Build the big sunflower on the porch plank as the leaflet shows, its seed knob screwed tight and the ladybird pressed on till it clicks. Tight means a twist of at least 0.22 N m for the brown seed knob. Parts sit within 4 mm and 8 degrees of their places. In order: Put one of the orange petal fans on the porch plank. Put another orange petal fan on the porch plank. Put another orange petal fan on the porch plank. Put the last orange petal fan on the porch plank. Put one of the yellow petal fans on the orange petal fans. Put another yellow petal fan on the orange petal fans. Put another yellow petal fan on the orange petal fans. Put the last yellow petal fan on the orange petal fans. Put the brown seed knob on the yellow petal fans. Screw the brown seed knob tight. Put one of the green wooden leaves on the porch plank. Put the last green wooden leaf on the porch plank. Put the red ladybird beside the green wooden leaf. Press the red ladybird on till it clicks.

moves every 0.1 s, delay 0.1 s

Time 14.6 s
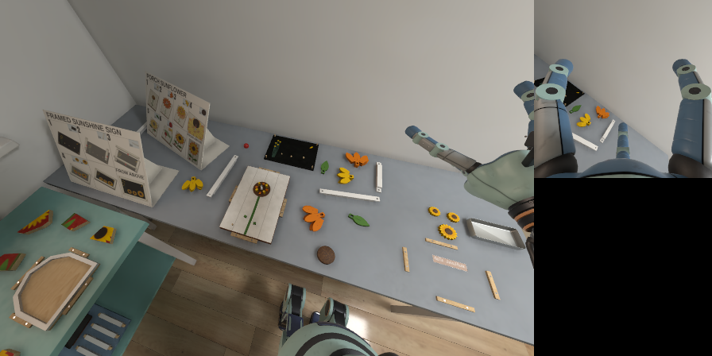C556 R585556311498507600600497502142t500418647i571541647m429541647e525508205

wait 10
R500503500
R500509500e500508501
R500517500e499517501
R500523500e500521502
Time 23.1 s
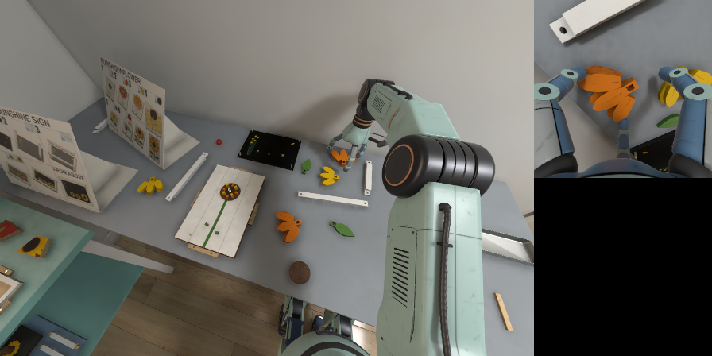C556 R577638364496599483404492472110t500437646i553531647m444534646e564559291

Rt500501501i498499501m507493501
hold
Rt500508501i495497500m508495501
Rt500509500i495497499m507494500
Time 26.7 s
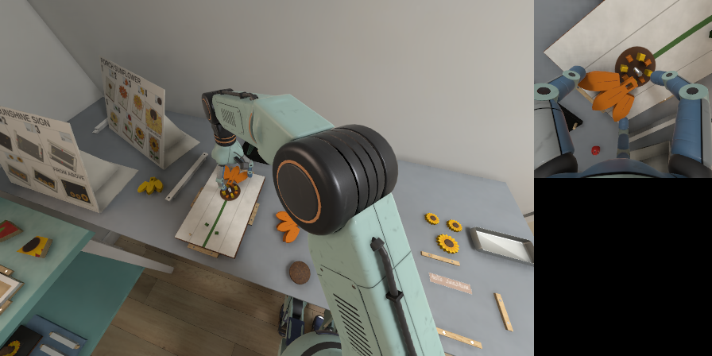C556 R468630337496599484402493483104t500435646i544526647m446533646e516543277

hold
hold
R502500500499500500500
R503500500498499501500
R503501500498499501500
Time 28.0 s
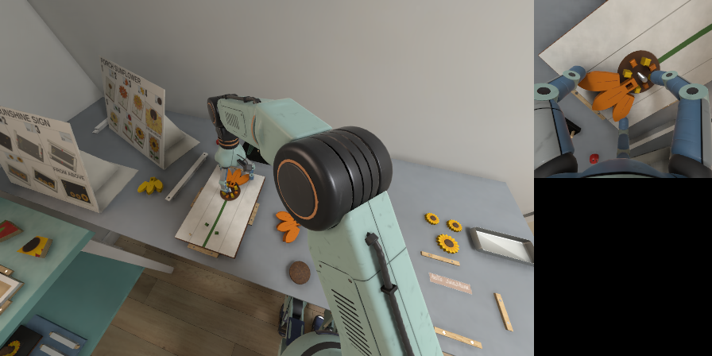C556 R469634337495598481402491481104t500435646i544526647m446533646e516545279

R500503500
hold
hold
hold
R500500499
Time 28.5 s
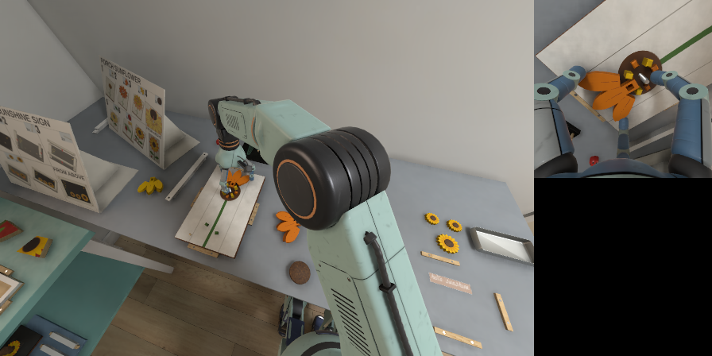C556 R469635337495598481402491481104t500435646i544526647m446533646e516545279

hold
hold
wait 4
R499502500
R499503500t501505501m504494501
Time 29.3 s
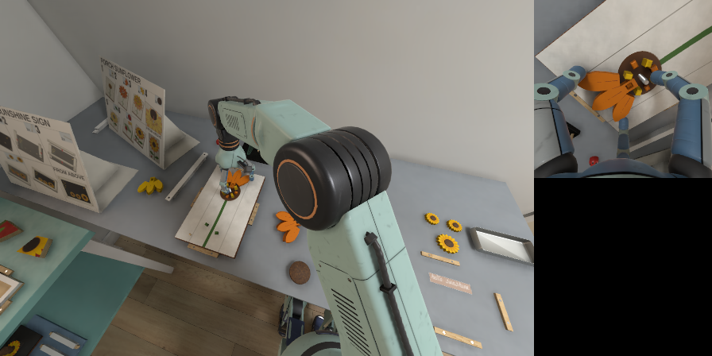C556 R469635337495598481402491481104t500435646i544526647m446533646e516545279

R500502499t500502500m501498500
Rt500499500i501501500m499501500
Rt500497500i503502500m497502500
Rt500495500i505503500m496502500
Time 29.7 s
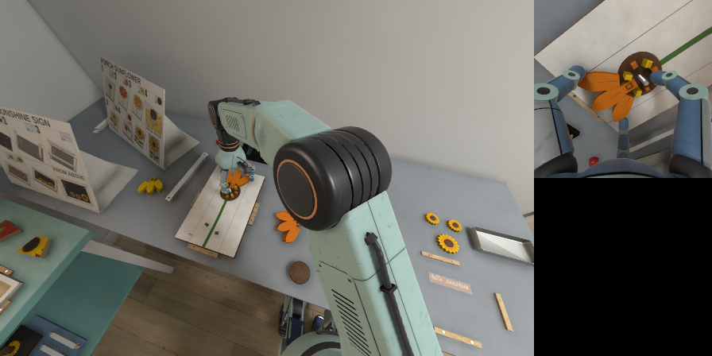C556 R469636337495598482402491481105t500434646i544526647m445533646e516545279

Rt500494500i513508500m492503500
Rt500499500m492503500
Rt500502500m492502500
Rt500504500m494501500
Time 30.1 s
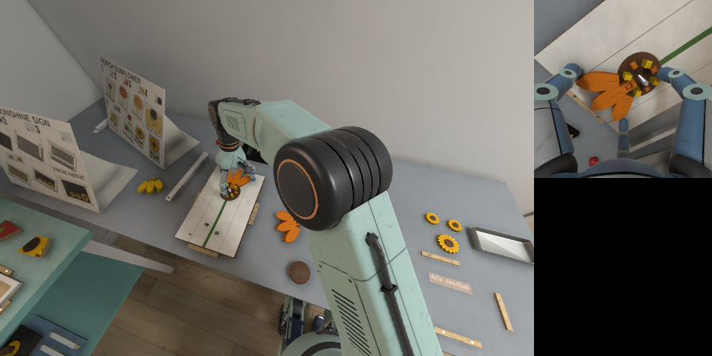C556 R469636337495598482402491481121t500428646i555532647m440536646e516545279

hold
Ri501500500
R500501501m502498500
R500500501m504497500
R500495501
R501488500m504498500
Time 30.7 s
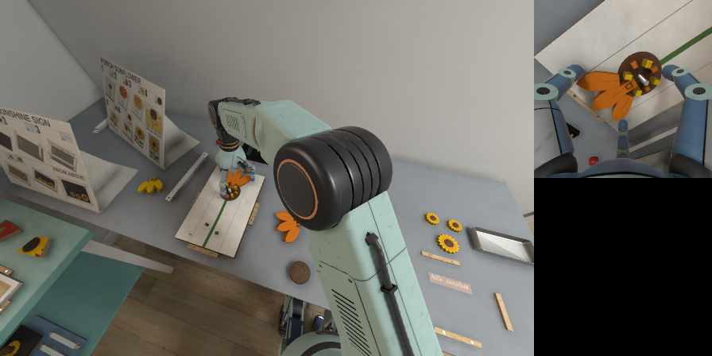C556 R469636337495598482402491481123t500432646i558534647m438536646e516545279

R504478500502501501500t500499500i501500500m501499500
R510470502506501501500t500498500i502501500m499500500
R525470505515501503500t500497500i503502500m498501500
R539476507524502504500
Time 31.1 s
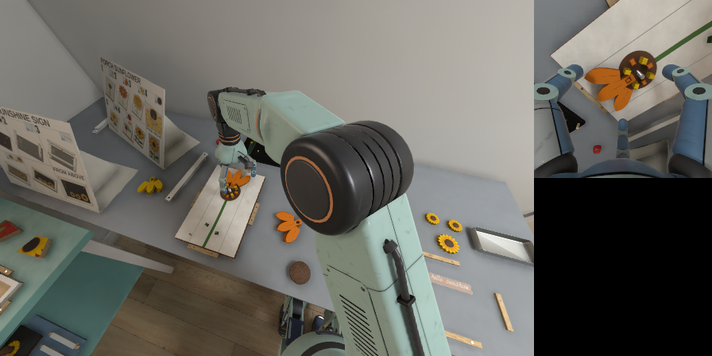C556 R471627337494599486402491482121t500431646i559534647m440534646e519539275

R550482509529502505500i501501500
R553488510529502505500
R555492511526502503500
R556494511522502501500
